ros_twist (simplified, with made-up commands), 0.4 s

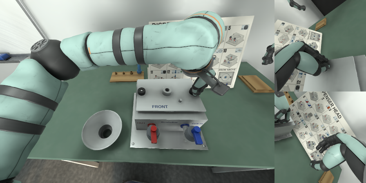R 530 -311 221, 0 0 -100, 91 42 0, 31, tips 13 17 104, 20 61 105, 6 61 105. L 500 -135 133, 0 0 -100, -65 76 1, 8, tips 21 -29 103, 23 -44 106, 5 -54 104. Base. Camera 259 10 387, 65 14 -75, 15 -99 -6

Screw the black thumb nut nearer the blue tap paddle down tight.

right_twist: {linear: {x: -0.001, y: 0.001, z: 0.001}, angular: {x: 0.00, y: 0.00, z: 0.00}}
right_gripper: {position: 0.031}
right_thumb: {thumb_x: 0.000, thumb_y: 0.000, thumb_z: 0.000}
right_index: {index_x: 0.000, index_y: 0.000, index_z: 0.000}
right_middle: {middle_x: 0.000, middle_y: 0.000, middle_z: 0.000}
left_twist: {linear: {x: -0.006, y: -0.006, z: -0.003}, angular: {x: 0.01, y: 0.01, z: 0.02}}
left_gripper: {position: 0.000}
left_thumb: {thumb_x: -0.006, thumb_y: -0.002, thumb_z: 0.000}
left_index: {index_x: 0.009, index_y: -0.024, index_z: 0.011}
left_middle: {middle_x: 0.002, middle_y: 0.006, middle_z: -0.005}
cmd_vel: {linear: {x: 0.000, y: 0.000}, angular: {z: 0.000}}
